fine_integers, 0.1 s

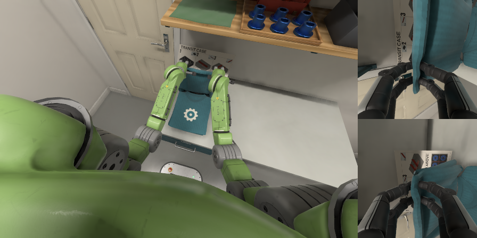R 711 -54 285, 85 0 -53, -53 -1 -85, 4, tips 17 -12 145, 18 8 142, -18 9 144, -18 -10 144. L 710 153 286, 85 0 -53, -53 0 -85, 3, tips 19 8 143, 18 -11 145, -18 -12 145, -18 8 143. Base. Camera 95 18 827, 43 12 -90, 27 -96 0
71084,-5352,28530,-16140,16036,-8909,368,1738,-1216,14500,1842,752,14243,-1842,894,14374,-1842,-1004,14443,70991,15285,28624,-16092,16021,-8927,339,1940,830,14305,1842,-1109,14529,-1842,-1168,14549,-1842,836,14347,0,0,0

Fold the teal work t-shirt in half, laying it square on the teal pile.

69429,-5384,27535,-16253,16179,-8741,0,1869,1380,13002,1842,-2423,12168,-1842,-2469,12193,-1842,2580,12055,69337,15251,27723,-16205,16165,-8759,0,1841,-1321,13060,1842,2518,12097,-1842,2587,12088,-1842,-2491,12220,-9,-18,0
